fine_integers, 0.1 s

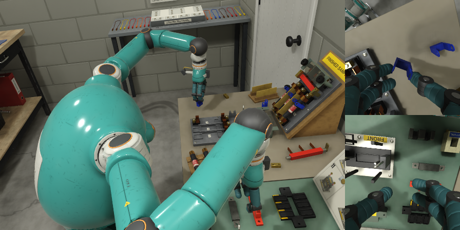R 329 -406 173, -1 0 -100, 13 99 0, 28, tips 0 -23 145, 12 22 147, -12 22 147. L 452 206 87, -1 0 -100, 67 74 -1, 20, tips 0 18 145, 12 -21 146, -12 -17 145. Base. Camera 82 -790 772, 18 79 -59, 95 -30 -11
32894,-40554,17308,-2086,-31256,21,2786,0,-2327,14541,1152,2169,14660,-1151,2169,14660,45245,20599,8655,-11169,-29213,61,2033,0,1848,14516,1152,-2109,14642,-1152,-1681,14525,0,0,0

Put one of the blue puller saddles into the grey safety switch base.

32879,-40554,17325,-2086,-31260,9,2788,0,-2316,14543,1151,2150,14688,-1152,2150,14688,46456,16317,9105,-6538,-30548,151,564,0,1363,14357,1151,-1574,14481,-1152,-1720,14534,-1,-1,0
